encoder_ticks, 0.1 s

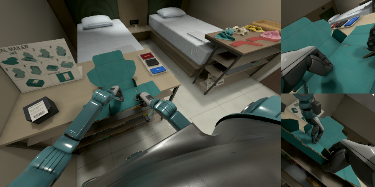R joints -13 14 -11 129 -1 -48 23, 415 -176 41, 36 18 -92, 93 0 36, 27, tips 15 28 124, 21 78 126, 4 62 126. L joints 44 2 -55 76 17 -53 37, 535 -81 17, 3 -24 -97, -92 38 -12, 0, tips 14 -44 123, 20 -49 125, 5 -47 122. Torso joints 316. Base. Head -27 53. Camera 128 -33 563, 54 -27 -80, -45 -89 0
1897,2207,1919,3514,2041,1507,2307,27,15,28,124,21,78,126,4,62,126,2545,2074,1423,2910,2238,1442,2466,0,14,-44,123,20,-49,125,5,-47,122,316,0,0,2048,1742,2654

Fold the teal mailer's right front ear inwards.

1902,2192,1912,3518,2026,1487,2306,23,15,32,124,22,78,126,4,63,125,2539,2069,1419,2878,2241,1465,2462,0,19,-71,109,19,-30,115,5,-40,120,315,0,0,2048,1742,2654
